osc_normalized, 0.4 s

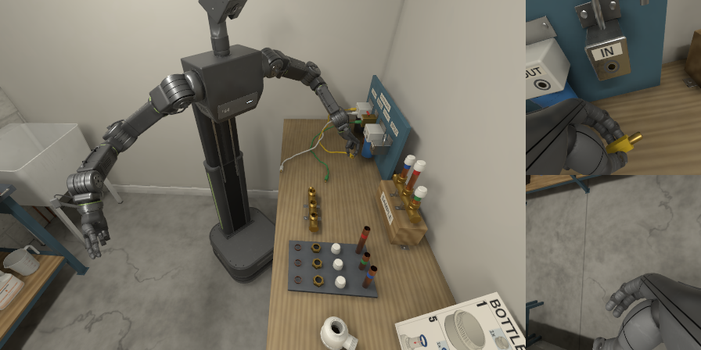R 305 -651 1117, 94 -10 -32, -34 -35 -88, 33, tips 13 16 104, 20 62 105, 6 62 105, -8 34 56, -18 33 50. L 400 465 946, 23 -35 -91, -47 -86 21, 12, tips 13 -29 103, 21 -53 104, 7 -54 105, -9 -35 47, -18 -35 43. Base. Camera 922 -495 1723, -60 45 -66, 63 77 -5

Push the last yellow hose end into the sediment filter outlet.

[0.000, 0.000, 0.000, 0.000, 0.000, 0.000, 0.17, 0.000, 0.000, 0.000, 0.000, 0.000, 0.000, 0.000, 0.000, 0.000, 0.000, 0.000, 0.000, 0.000, 0.000, 0.000, -0.040, 0.126, 0.197, -0.218, 0.055, 0.447, 1.00, 0.000, 0.000, 0.000, 0.000, 0.000, 0.000, 0.000, 0.000, 0.000, 0.000, 0.000, 0.000, 0.000, 0.000, 0.000, 0.000, 0.000, 0.000]
